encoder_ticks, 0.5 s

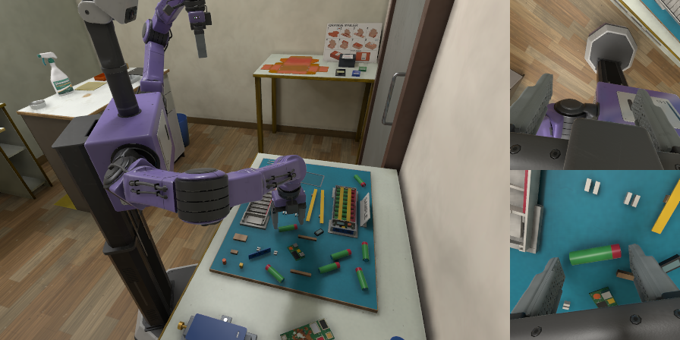R joints 121 49 45 108 82 77 -63, 482 -243 53, 0 0 -100, 100 -1 0, 75. L joints 170 45 66 98 43 -163 130, 293 207 494, 0 0 -100, 0 -100 0, 94. Torso joints 806. Base. Camera 292 -845 723, 12 80 -59, 98 -19 -5
3430,2609,2559,3282,2982,2927,1328,75,3979,2565,2800,3158,2541,188,3525,94,806,0,0,2048

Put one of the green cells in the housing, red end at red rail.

3411,2607,2556,3279,2974,2906,1340,75,3978,2565,2800,3158,2540,188,3525,94,806,0,0,2048
